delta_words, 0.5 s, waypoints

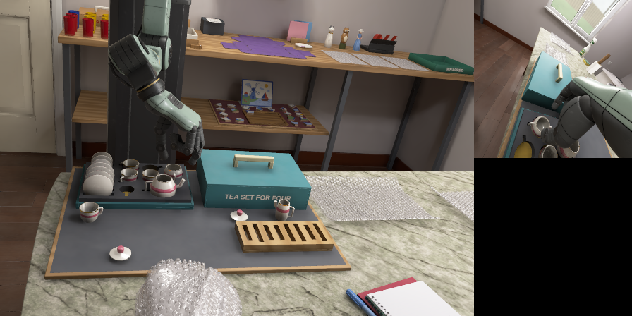R -75 472 959, 1 100 0, 99 -1 -11, 32, tips 19 21 148, 19 91 150, 8 53 89, -13 48 80. Base. Camera 557, 6 43 90, 99 -14 0

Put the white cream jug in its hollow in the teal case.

R right 94 up 28 near 36 ccw 12t500500500i500500500m500499499r500501500 B500500500
